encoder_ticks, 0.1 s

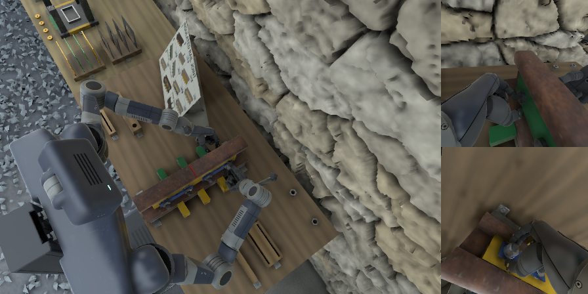R joints 28 42 -51 78 69 -87 118, 515 -7 87, 0 98 -21, 0 -21 -98, 35, tips 15 21 124, 23 70 125, 6 72 125, -10 40 66, -21 39 59. L joints 65 68 -108 103 62 -23 62, 499 102 88, 1 -71 -71, -100 -1 0, 9, tips 15 -30 124, 15 -64 125, 6 -43 74, -10 -40 66, -21 -39 60. Torso joints 560. Base. Camera 179 -297 1286, 27 30 -91, 83 -55 7
2363,2523,1472,2938,2835,1061,3389,35,15,21,124,23,70,125,6,72,125,-10,40,66,-21,39,59,2792,2826,822,3221,2754,1782,2748,9,15,-30,124,15,-64,125,6,-43,74,-10,-40,66,-21,-39,60,560,0,0,2048

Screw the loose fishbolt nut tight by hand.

2368,2519,1474,2938,2837,1063,3382,36,14,22,124,24,71,125,6,73,126,-10,40,66,-21,39,59,2790,2825,822,3221,2754,1783,2748,9,15,-30,125,15,-65,126,6,-43,75,-10,-40,67,-21,-38,59,560,0,0,2048
